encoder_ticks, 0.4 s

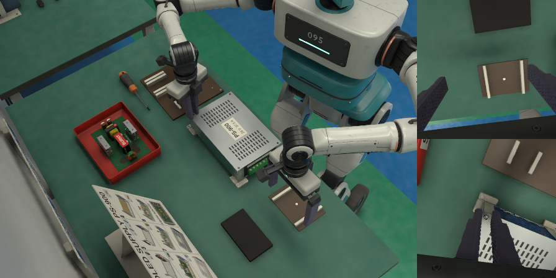R joints 74 56 -68 114 -94 102 -34, 414 -252 84, 0 0 -100, -100 0 0, 15. L joints 111 34 -103 83 -73 91 -148, 519 191 167, 0 0 -100, -26 -97 0, 128. Torso joints 301. Base. Camera 1035 475 1267, -40 -43 -81, -65 75 -8
2894,2681,1279,3350,974,3209,1665,15,3310,2436,871,2996,1221,3080,369,128,301,0,0,2048

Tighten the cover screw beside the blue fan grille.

2917,2687,1252,3349,985,3193,1034,15,3311,2436,871,2996,1221,3080,370,128,300,0,0,2048
